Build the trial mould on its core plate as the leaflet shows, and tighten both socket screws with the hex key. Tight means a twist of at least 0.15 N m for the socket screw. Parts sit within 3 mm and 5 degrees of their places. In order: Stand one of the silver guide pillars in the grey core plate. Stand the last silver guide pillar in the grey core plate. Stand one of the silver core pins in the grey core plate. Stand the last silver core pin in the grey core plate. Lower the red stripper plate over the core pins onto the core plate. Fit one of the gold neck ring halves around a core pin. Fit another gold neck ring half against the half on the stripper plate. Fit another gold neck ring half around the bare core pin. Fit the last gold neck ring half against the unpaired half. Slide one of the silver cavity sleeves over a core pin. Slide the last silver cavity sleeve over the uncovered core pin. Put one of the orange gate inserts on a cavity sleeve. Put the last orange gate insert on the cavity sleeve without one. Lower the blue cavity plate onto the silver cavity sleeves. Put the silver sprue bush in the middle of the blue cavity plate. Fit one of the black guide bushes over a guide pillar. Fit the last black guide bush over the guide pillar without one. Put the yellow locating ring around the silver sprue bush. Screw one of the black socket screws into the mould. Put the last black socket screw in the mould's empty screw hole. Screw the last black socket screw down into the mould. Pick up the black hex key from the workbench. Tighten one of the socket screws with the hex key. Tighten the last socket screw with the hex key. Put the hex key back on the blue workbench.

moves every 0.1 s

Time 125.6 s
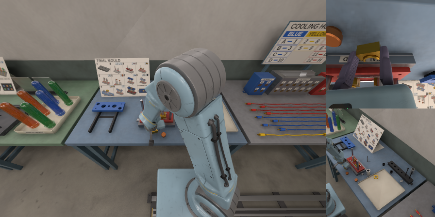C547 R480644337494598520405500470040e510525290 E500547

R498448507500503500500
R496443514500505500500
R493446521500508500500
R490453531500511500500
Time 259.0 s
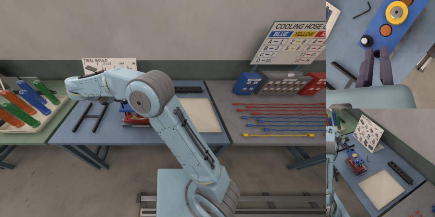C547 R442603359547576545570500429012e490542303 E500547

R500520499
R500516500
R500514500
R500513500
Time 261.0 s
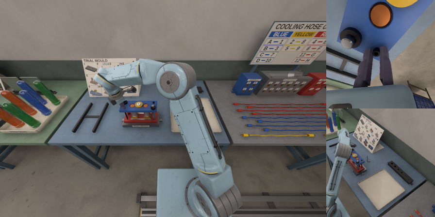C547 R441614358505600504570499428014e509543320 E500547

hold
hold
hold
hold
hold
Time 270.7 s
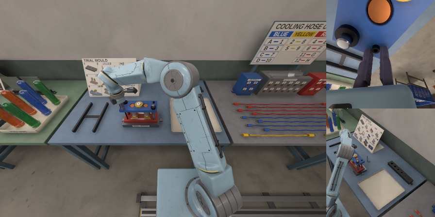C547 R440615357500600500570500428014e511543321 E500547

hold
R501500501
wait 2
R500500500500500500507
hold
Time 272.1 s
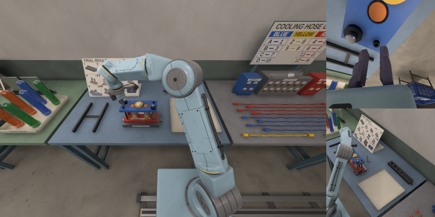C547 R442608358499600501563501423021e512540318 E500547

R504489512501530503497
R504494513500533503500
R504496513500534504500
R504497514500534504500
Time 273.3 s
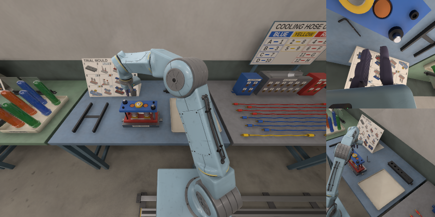C547 R447604376487599509425496434018e513538317 E500547

R504502513497533506500
R504503513497533506500
R504504513496533506500
R504505513496533507500
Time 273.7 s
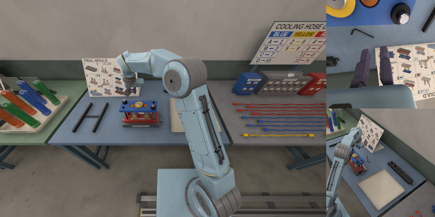C547 R449605381483598511403486480018e512539317 E500547

R504505513496533507500
R504505513495533507500
R504506513494533507500
R504506513494533508500
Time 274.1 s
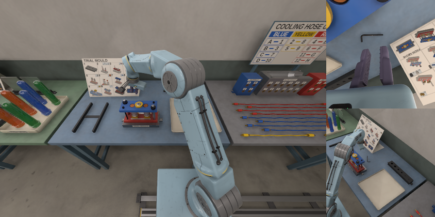C547 R451608387480597513407476530018e511540318 E500547

R504507513495533508500
R504508513494532508500
R504509513493532508500
R505510514493532508500
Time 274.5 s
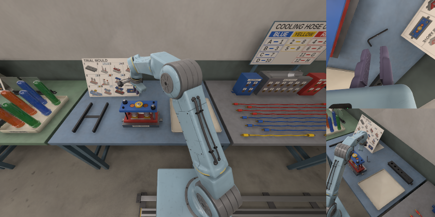C547 R453611393475596516437472572018e510541319 E500547

R504512513493533508500
R504513513493532509500
R504514513492532509500
R505516513492532509500
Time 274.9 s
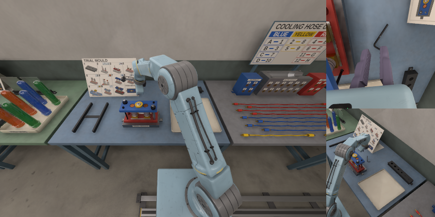C547 R455617399472594519483476596018e508544321 E500547

R504519513492531509500e498509509
R504522513492530510500
R504529514491531510500
R504536512491529509500
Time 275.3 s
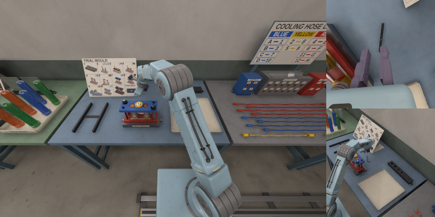C547 R457627404468592521532490594018e506549325 E500547

R503541510493523507500
R502541507496515505500
R500530503498508503500
R501515501
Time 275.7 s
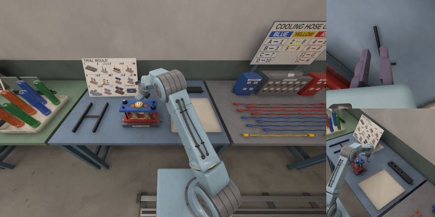C547 R457644407466591523556500583018e504556331 E500547

hold
hold
hold
R499508499500499500503
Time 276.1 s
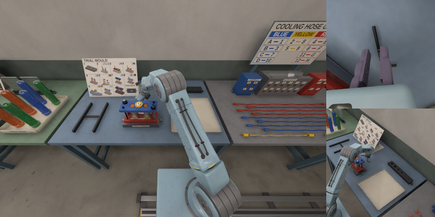C547 R458644408466591523556500583018e504557331 E500547

R499516499500499500503
R500517500500500500503
R500512499500500500490
R499507498
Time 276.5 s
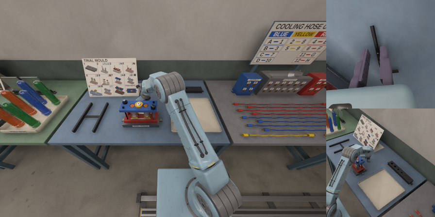C547 R457650407466591522555500583015e503559333 E500547

R499505498500500500494
R499503499
R499502499
hold
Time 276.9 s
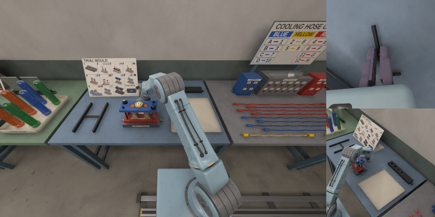C547 R457652406466591522555500583008e503560333 E500547

hold
R500500500500500500492
hold
hold
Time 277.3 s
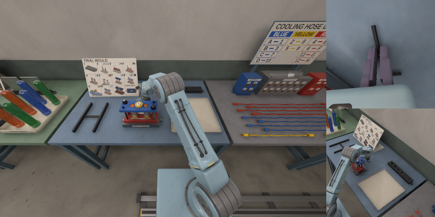C547 R457652406466591522555500583006e503560333 E500547

hold
hold
hold
R500487500
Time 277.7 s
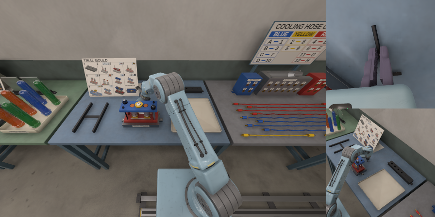C547 R457652406466591522555500583006e503560333 E500547

R500471499501499499500
R499457496504497497500
R497448493506494496500
R495445488510489493500
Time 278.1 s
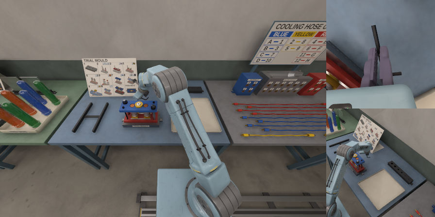C547 R456632404468591527549491587006e503551325 E500547

R494448485514485490500
R493456482516483486500
R493462480517481484500
R491468478518480482500
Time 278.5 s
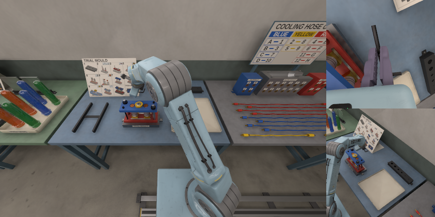C547 R453613396478588542519462591006e501539310 E500547

R492472478518479481500
R491477478517480480500e493486466
R492480477517480478500
R491484477516480476500
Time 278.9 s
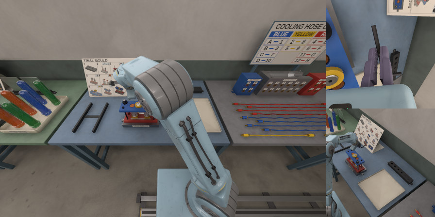C547 R449603386489581558476441577006e498533294 E500547

R491487477515482476500
R491489477515482475500
R491491477514483474500
R491493477513484473500
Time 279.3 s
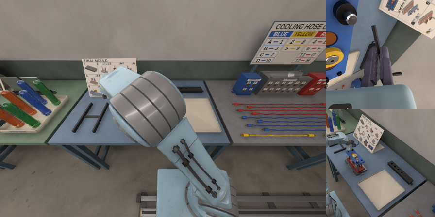C547 R446598376500569573435445552006e492531280 E500547

R490495477513485472500
R491497476512486471500
R491500477511487471500
R491503477511488470500
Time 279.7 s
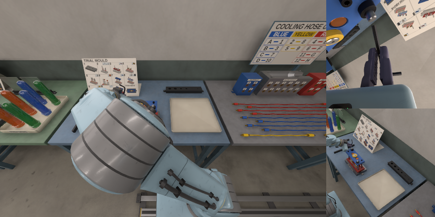C547 R442597366509553584408473527006e484534267 E500547

R491506478510489471500
R493509483508493477500
R496511489505496485500
R497509494502498492500
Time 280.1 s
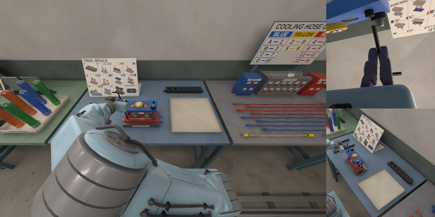C547 R439601360515541590401500516006e477540258 E500547

hold
hold
hold
R501502500
R501504500499500501500
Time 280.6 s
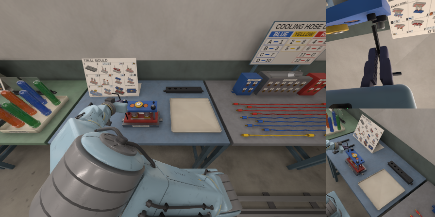C547 R439602359515541590401501516006e476540257 E500547

R500506499
R500506500
R500505500
R500504500
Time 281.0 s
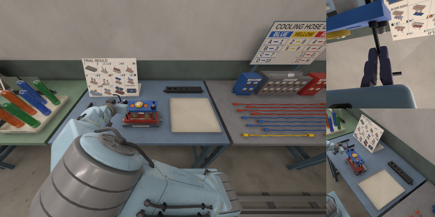C547 R439604359515542590401501516006e475541258 E500547

R500503500
hold
hold
R500501500500500500518
hold
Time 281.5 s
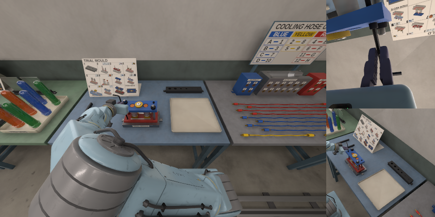C547 R439604359515541590401500516007e474542257 E500547

hold
hold
hold
hold
R499500500
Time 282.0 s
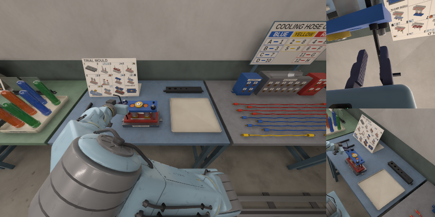C547 R439604359515541590401500516024e474542257 E500547

R496500500
R494500497498499496500
R494499492495498490500
R496499489489495485500e513489515
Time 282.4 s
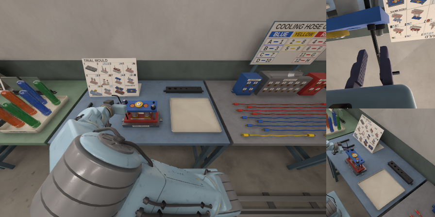C547 R437604358517543589401508515024e475541258 E500547

R500500491482493481500e523482530
R504498495478491479500e527482538
R504498496477489479500e524486538
R504498497476487480500e521491536
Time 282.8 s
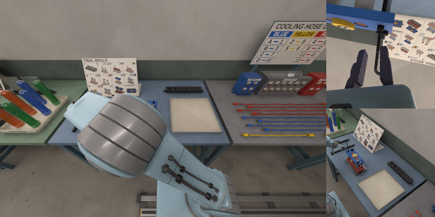C547 R438604354522563574408539494024e485534273 E500547

R504498498476487482500e515496529
R505497498476486483500
R504497499476485484500
R504497500475483484500
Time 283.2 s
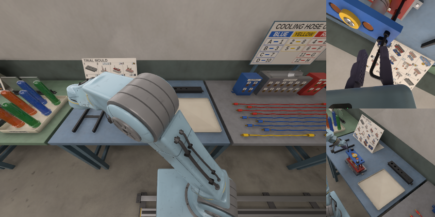C547 R439603354527580553425552459024e489534283 E500547

R505497500474482485500
R505496500474482487500
R504496501473481489500
R504496502473481491500
